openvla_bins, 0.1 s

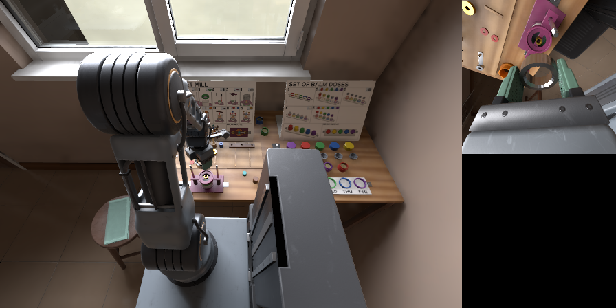R -107 23 737, 0 58 82, 64 63 -44, 55. Base. Head -89 54. Camera 1547, 0 -58 -81

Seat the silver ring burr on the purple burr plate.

128 132 134 128 128 128 123 128 128 128 128 128
